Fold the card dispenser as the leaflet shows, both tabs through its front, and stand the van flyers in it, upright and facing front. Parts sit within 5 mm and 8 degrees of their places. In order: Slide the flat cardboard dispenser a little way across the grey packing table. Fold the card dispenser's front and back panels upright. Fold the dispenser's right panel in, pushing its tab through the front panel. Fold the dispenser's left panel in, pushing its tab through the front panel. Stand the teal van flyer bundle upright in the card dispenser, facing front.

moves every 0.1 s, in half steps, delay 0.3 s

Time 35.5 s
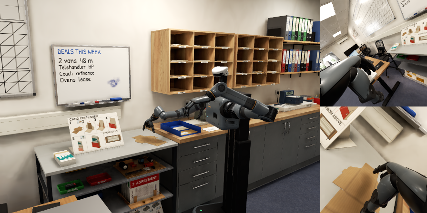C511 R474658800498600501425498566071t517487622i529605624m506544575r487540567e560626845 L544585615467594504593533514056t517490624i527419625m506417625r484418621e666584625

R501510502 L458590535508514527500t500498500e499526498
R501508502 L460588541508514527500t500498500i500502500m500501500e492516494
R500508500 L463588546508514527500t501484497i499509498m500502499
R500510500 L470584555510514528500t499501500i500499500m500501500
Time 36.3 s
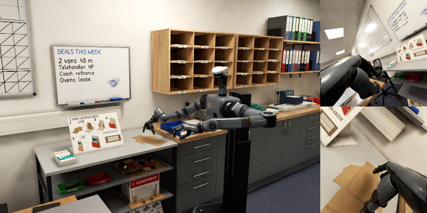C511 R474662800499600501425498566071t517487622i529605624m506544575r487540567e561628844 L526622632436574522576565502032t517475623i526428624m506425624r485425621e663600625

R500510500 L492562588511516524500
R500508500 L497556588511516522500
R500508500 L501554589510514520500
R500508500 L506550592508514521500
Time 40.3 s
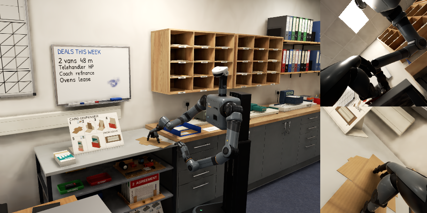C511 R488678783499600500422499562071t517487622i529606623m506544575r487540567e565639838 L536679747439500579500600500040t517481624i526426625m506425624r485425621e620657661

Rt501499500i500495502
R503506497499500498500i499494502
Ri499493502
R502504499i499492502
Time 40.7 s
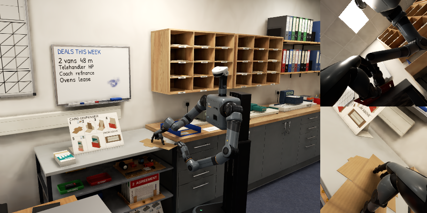C511 R495678775499600501420499560071t517487622i529605623m506544575r487540567e565641835 L536679747439500579500600500040t517481624i526426625m506425624r485425621e620657661

R502492499i499492502
R497476503t500504501i499489503
R476460517t500509502i499491500e484480509
R452452537497500497500t499514502i499492497
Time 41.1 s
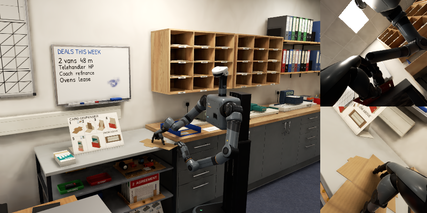C511 R495677775499600501420499561069t517486622i528599625m506544575r487540567e565641835 L536679747439500579500600500040t517481624i526426625m506425624r485425621e620657661

R439466549490500488500t500513501i500495495
R434482553486500479500i500496493
R435490554483500476500t500505495i500496493
R435492554481500476500t500508490i500496493
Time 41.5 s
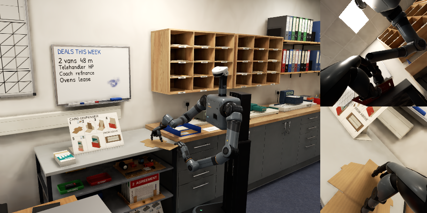C511 R488669780502600499420502561051t517498625i527588624m506544575r487540567e562637837 L536679747439500579500600500040t517481624i526426625m506425624r485425621e620657661

R435494554481500476500t500505493
R437494554483500478500t500504493
R437494554483500478500t500501501i500497499r500500499
R440494551483502478500t500505501i500494499m500500498r500500498
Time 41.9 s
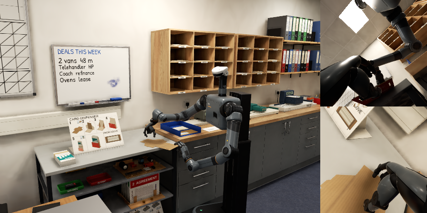C511 R475668791520597485423525559038t517509618i527582615m506544575r487540567e556632836 L536679747439500579500600500040t517481624i526426625m506425624r485425621e620657661

R463494532490502486500t500500499i500499500m500501500r500501500
Rt500500496i500503500m500500501
R502500501501500502500m500500501r500500501
Ri500502500
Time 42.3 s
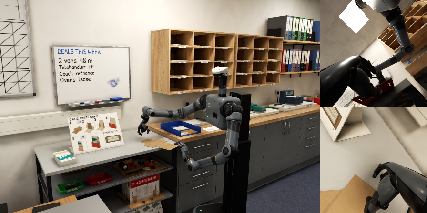C511 R462666802537589472430546554032t517513616i527578614m506544574r487540566e548626831 L536679747439500579500600500040t517481624i526426625m506425624r485425621e620657661

R500500500e500492508
Re499478517
Re497466524
Re496460528
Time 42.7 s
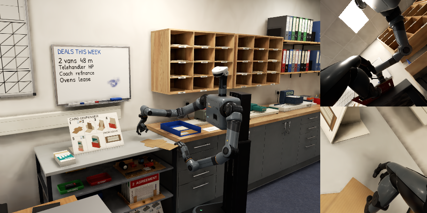C511 R462666802536589472429546554035t517511612i527582614m506544575r487540567e548625832 L536679747439500579500600500040t517481624i526426625m506425624r485425621e620657661

Re495456526
Re495460520
hold
hold
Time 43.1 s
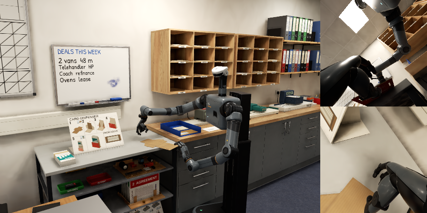C511 R462666802536589473429546554035t517511612i527582614m506544575r487540567e547617837 L536679747439500579500600500040t517481624i526426625m506425624r485425621e620657661

L491506511t500498500i500501500m500501500r500501500
L480510523t500493500i499507500m500507500r501507500
R501502502 L472508527t500492500i499508500m500508500r501508500
L473504522t501490498i500505499m500502499
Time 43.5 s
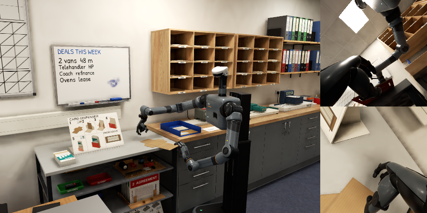C511 R462666802536589472429546554035t517511612i527582614m506544575r487540567e547614839 L536679747439500579500600500039t517481624i526426625m506425624r485425621e619658662

L484502511t500499500i500502500m500501500r500502500
Lt500499500i500502500m500502500r500504500
L499498498t501489497i499507498m500505499
Lt500500501i500501500m500501500r500502500
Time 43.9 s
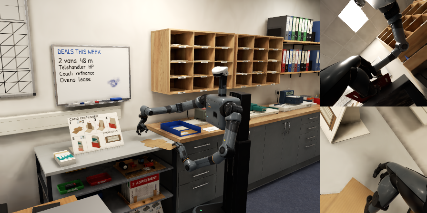C511 R462666802536589472429546554035t517511612i527582614m506544575r487540567e547614839 L531681752439500579500600500023t517472623i525433624m506431624r486433621e615659667

L500500500t500499501i500502501m500504501r500506500
Lt499501501m500503501
Lt500496500i500504500m500505500r501506500
Lt500496500i499506500m500506500r501506500
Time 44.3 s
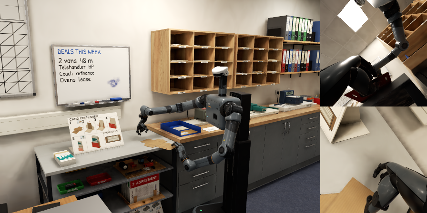C511 R462666802536589472429546554035t517511612i527582614m506544575r487540567e547614839 L530681752439500579500600500018t517470623i525436624m506434624r486437621e615659667

Lt500496500m500505500r501506500
Lt500496500i499505500m500505500r501506500
Lt500496500i499506500m500506500
Lt500496500i499506500m500505500
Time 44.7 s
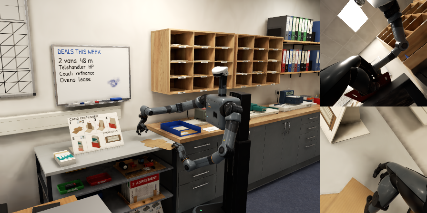C511 R462666802536589472429546554035t517511612i527582614m506544575r487540567e547614839 L531681752439500579500600500009t517466623i525441625m506440625r487444621e615659667

Lt500498499i500502499m500501499r500502499
Lt502485495i499508496m500503498r500504498
Lt504472487i499514492m500506496r500506497
L498500501502500501500t505466482i499519490m500509495
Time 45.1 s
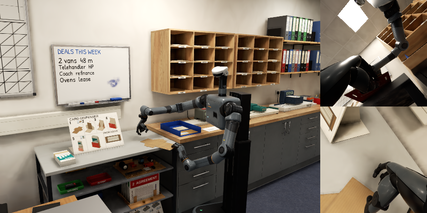C511 R462666802536589472429546554035t517511612i527582614m506544575r487540567e547614839 L531681752439500579500600500000t517463624i524447625m506446625r487448622e615659667

L495506504508500506500
L490510509515500508500i498520491r500506497
L485512513520500511500
L485510513518500511500i498520490m500509496
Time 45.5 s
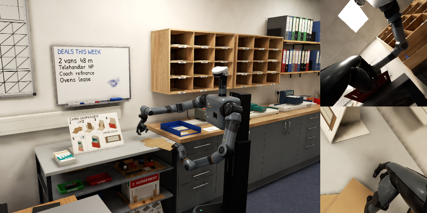C511 R462666802536589472429546554035t517511612i527582614m506544575r487540567e547614839 L530681752439497579498600503000t517460623i524447624m506447623r487448621e613659669

L492506509510502507500
hold
hold
hold
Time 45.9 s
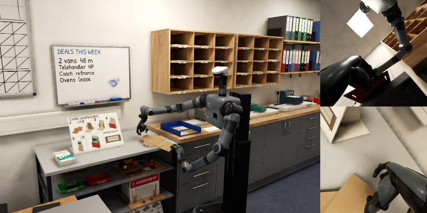C511 R462666802536589472429546554035t517511612i527582614m506544575r487540567e547614839 L528683755440483578490598515000t517460623i524448624m506448624r487449621e606659682

R512522484500498500500
R523542470500496500500 L500500500
R525534472
R524510481
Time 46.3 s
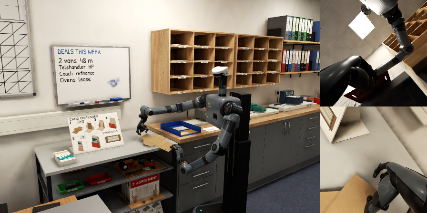C511 R463668801536589473429545554035t517511612i527582614m506544575r487540567e547615839 L528683755440482578490598515000t517460623i524448624m506448624r487449621e606659682

R522500483
R521498486 L500500500499500496500
R514492492 L501494502488498489500
R507484496502500501500 L500488500477498480500e536498425
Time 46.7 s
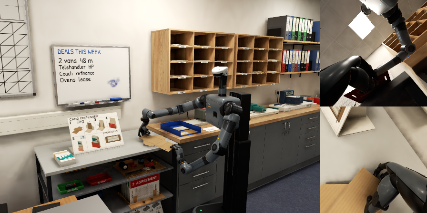C511 R468672796536589473428545553035t517511612i527582614m506544575r487540567e549618840 L528683755440483578490598515000t517460623i524448624m506448624r487449621e606659682

R505478494504498505500i500498500 L500486500472498475500e541492419
R507474494502496506500t500497504i500501504 L502486499472498475500
R515460494501488510500 L501484502475498472500
R521446494500480515500i500501504 L499484502476500469500
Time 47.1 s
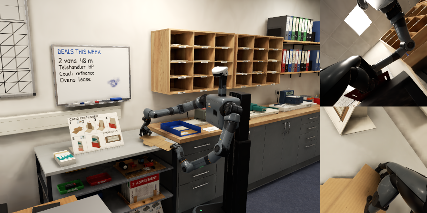C511 R470670795535590474428544554036t517511612i527583614m506544575r487540567e550617841 L527681755439498579501600503000t517460623i524448624m506448624r487448621e612659669

R527442494499474517500t500498503i500502505e526470540 L499480502476500469500i499518491m500509495r500506497
R529444494496470514500t500498503i500501505e528468540 L497478503478500469500
R531448493495466512500t500496506i500502506e530470537 L497476503479500471500
R529452494493466510500t500497504i500500504 L495476504479500471500
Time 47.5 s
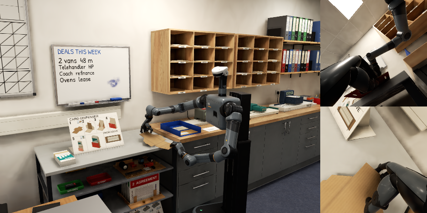C511 R473660794529593479419536545041t517508616i527587619m506544575r487540567e554613848 L527679755440526576521596484000t516461623i524449624m506448624r487448621e621657659

R528458496490466507500t500498503i500501503 L493478506479500471500
R526464497489464505500i500500502 L492476507479500471500
R524468495489464505500t500498501 L492476507481500472500
R524472495487466506500i500498501 L490478507481500472500
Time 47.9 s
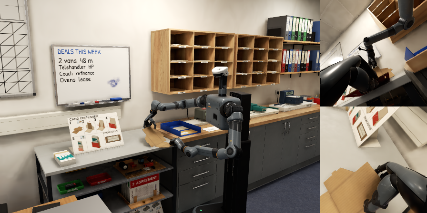C511 R479649792525595482407529522047t517504622i528591625m506544575r487540567e561607855 L527674756449550570541586469000t516461623i524449624m506447624r487447621e627657658

R523474493487466504500i500498500 L488478508480500473500
R523476493486464502500i500498499 L488480508480498475500t506466482i499516492r500505498
R522480491486464502500 L488482508482498474500
R522486491484466503500 L486482510482500474500
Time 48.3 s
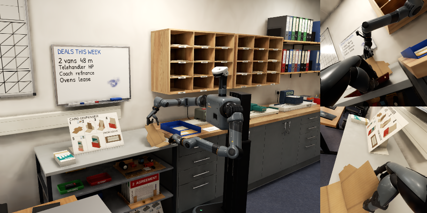C511 R485642791527594480404525490049t517502623i528591627m506544575r487540567e567602860 L525669757463570560558568456000t516461623i524449624m506448623r487448621e627660664

R522488489484468503500i500500499 L484482511480500475500
R522488489484466501500i500500499 L484484511480500475500
R523492487483466499500i500500499 L484486511482500474500e443492525
R525498486481468499500 L484486511483500476500e441488526
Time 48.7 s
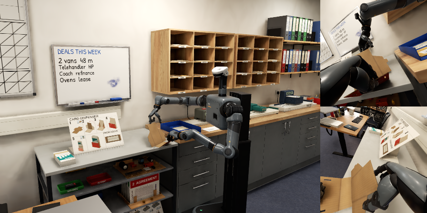C511 R490639789530593478408521466048t517502623i527590626m506544575r487540567e571602862 L523666759475582551568553449000t516461623i524449624m506447623r487448621e618660670

R527502484479468500500 L482488511483498476500e435482519
R526512482479470498500 L482488511483500476500e425472507
R525536480477472494500i500501500 L481490514483500476500e416460499
R520562484475474493500 L479492514483500476500e416452497
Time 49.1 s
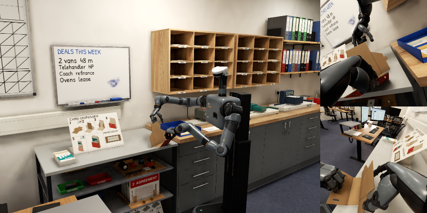C511 R496637786535590474420514442048t517502623i528590625m506544575r487540567e573607862 L520663761490591539576532443000t516461623i524449624m506448623r487448621e605658674

R506578500476478503500 L486494508489500484500e444464493
R492580517478482517500 Le476480490
R489576520481486520500 L500500500
R492574517484490517500
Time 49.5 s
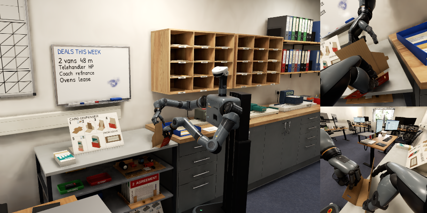C511 R500649783543583466436502423049t517502623i528591625m506544575r487540567e574618859 L516661763507596527580511441000t517461623i524448624m506448623r487449620e590649674

R495572510i500499500
R497564503
R499536498
hold
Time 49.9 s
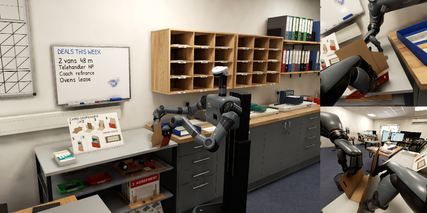C511 R498663786537583459442486420049t517502623i528591625m506544575r487540567e577628855 L516661763507596527580511441000t517461623i524448624m506448623r487449620e589648673

R500500500
hold
L502502499
L506506498504500505500
